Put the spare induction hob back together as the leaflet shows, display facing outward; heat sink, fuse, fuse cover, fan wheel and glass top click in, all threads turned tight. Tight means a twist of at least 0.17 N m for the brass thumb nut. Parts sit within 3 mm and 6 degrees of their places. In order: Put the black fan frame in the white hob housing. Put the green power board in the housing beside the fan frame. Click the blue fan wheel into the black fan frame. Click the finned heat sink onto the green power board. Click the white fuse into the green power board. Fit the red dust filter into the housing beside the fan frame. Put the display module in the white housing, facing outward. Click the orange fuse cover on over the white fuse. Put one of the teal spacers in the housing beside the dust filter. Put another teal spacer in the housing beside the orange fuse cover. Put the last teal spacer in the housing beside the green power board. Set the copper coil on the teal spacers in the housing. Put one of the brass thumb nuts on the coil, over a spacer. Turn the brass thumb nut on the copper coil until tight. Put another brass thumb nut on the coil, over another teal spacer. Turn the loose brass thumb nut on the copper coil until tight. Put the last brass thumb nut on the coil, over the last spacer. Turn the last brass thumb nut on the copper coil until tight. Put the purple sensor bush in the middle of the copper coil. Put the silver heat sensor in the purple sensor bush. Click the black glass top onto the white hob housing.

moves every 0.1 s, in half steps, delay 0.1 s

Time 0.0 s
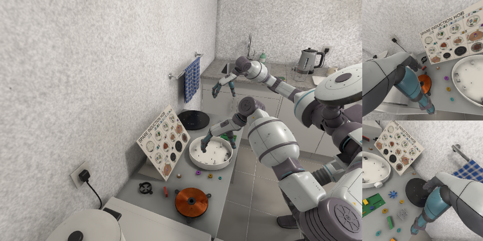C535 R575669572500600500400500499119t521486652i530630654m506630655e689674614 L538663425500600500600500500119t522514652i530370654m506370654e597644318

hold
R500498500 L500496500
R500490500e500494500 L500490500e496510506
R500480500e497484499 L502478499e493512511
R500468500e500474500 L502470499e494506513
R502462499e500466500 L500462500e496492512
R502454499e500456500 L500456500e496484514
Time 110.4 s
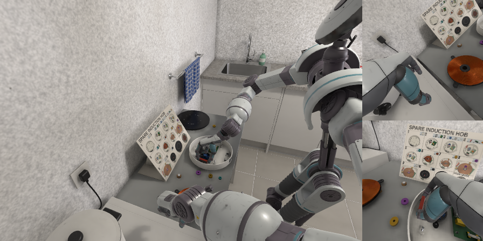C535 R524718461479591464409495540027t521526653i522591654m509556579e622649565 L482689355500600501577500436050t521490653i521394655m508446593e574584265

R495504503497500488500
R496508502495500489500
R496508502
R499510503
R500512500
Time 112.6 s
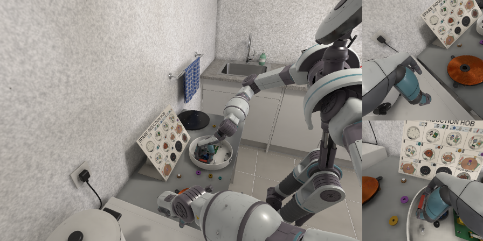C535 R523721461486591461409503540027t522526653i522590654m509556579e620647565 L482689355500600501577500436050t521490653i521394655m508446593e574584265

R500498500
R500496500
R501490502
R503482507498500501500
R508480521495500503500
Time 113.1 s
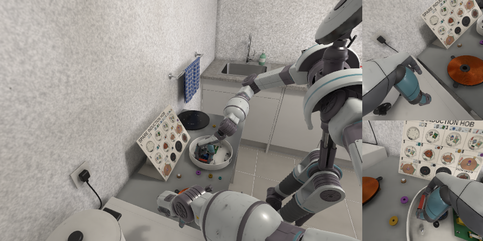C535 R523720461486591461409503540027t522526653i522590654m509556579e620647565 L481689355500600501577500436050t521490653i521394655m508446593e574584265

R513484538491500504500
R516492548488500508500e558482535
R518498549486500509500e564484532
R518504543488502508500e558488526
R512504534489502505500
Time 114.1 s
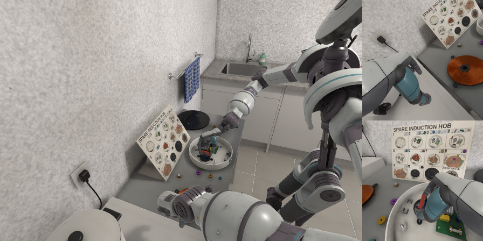C535 R528717475478584449409501541027t522526653i522590654m509556579e639642575 L482689355500600501577501436050t521490653i521394655m508446593e574584265

hold
R500500500
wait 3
R500502500502500499500
R498502501505500497500
R497502499507502497500
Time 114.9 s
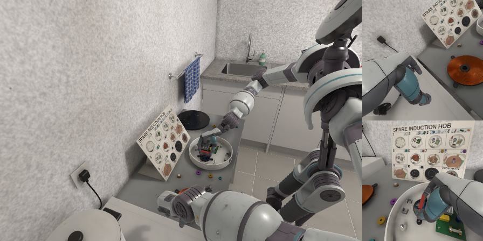C535 R528717475479584450409501541027t522526653i522590654m509556579e639642575 L482689355500600501577501436050t521490653i521394655m508446593e574584265

R497504499
R500506500502500499500
R500500500
Rt499516497
hold
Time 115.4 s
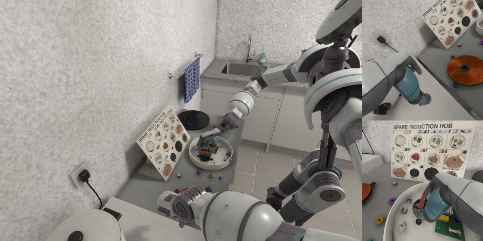C535 R528717476480586453409501541027t522526653i522590654m509556579e637642574 L482689355500600501577500436050t521490653i521394655m508446593e574584265

hold
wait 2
Rt500511498i501489498
R500500500t500503500i500497500
Rt500499500i500501500
hold
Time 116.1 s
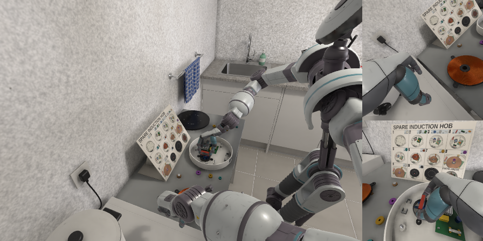C535 R528717475480586453409501541028t521525653i522591654m509556579e637642574 L482689355500600501577501436050t521490653i521394655m508446593e574584265

Rt500499500
Ri500501500
Rt500497500i500503500
Rt500494500i500506500m500499505
Rt500495500i500504500m500498508
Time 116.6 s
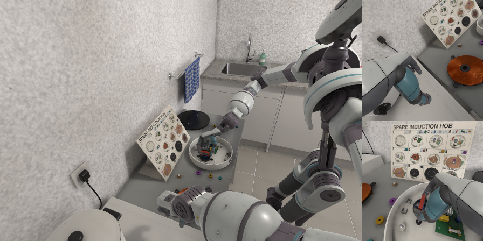C535 R528717475480586453409501541032t521522653i522594654m509556579e637642574 L482689355500600501577501436050t521490653i521394655m508446593e574584265

Rm500498509
Rm500500508
hold
Rm500501503
hold
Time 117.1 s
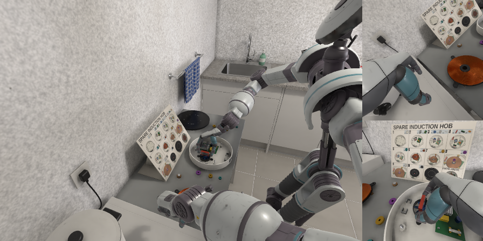C535 R528717475480586453409501541037t521518653i522597654m509554591e637642574 L482689355500600501577501436050t521490653i521394655m508446593e574584265

R500498500m500500501
R500496500
R501492502497500504500
R501488502495498504500
R504486503495498504500
R501486502
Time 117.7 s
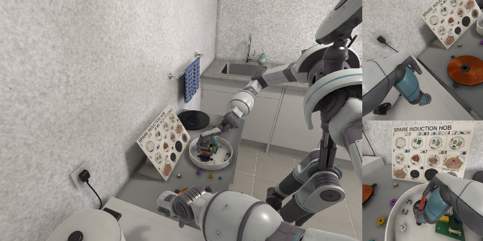C535 R528716475478585451409500541037t521518653i522597654m509554592e639642575 L482689355500600501577500436050t521490653i521394655m508446593e574584265

R502492499498498501500
hold
R500500500
hold
hold
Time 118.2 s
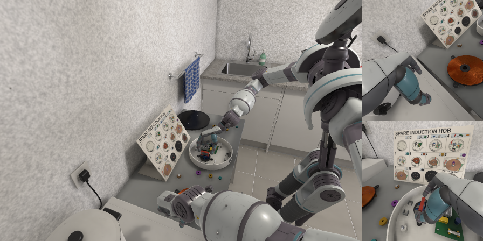C535 R528714476478584450408500540037t521518653i522597654m509554592e640641575 L482689355500600501577500436050t521490653i521394655m508446593e574584265

hold
Rt500502500i499499500
R498502501t500505500i500496500
hold
Rt500504500i500495500
Rt500503500i500496500
Rt500503500i500496500
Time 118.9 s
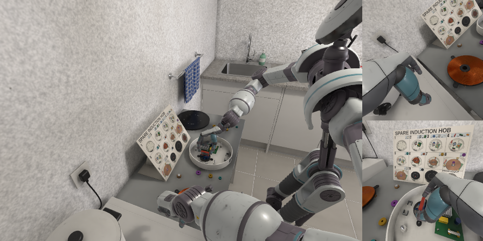C535 R528714476478584450408500540030t521523653i522592654m509554592e640641575 L482689355500600501577500436050t521490653i521394655m508446593e574584265

R500498500t500499500i500501500
R500496500t501506499i501494499m500500499
R499494498t502513498i502487498m500500496
R497490493t501518497i502482497
R494488483t501517497m500500496
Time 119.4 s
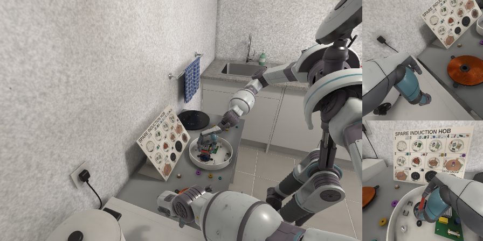C535 R528713476478584450408500540027t521525653i522590654m509554590e639641575 L482689355500600501577501436050t521490653i521394655m508446593e574584265

R488492464t501519497i502482497m500500496
R484498446500502500500m500500496e459524475
R483500444m500500496e456526472
R483502450m500500496e461524474
R488514466
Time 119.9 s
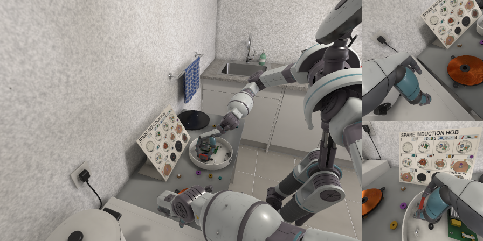C535 R524712465478584450409500541026t521525653i522590655m509554583e632644571 L482689355500600501577500436050t521490653i521394655m508446593e574584265

R493522481m500500497
R497522495
R501518497m500501498
hold
R500504500
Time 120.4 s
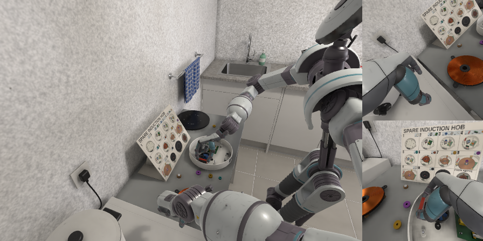C535 R523716461478584450409500541027t521526653i522590655m509555579e629649567 L482689355500600501577500436050t521490653i521394655m508446593e574584265

hold
hold
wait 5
R502498499503500505500
R505498497507500514500
R507500497508500516500
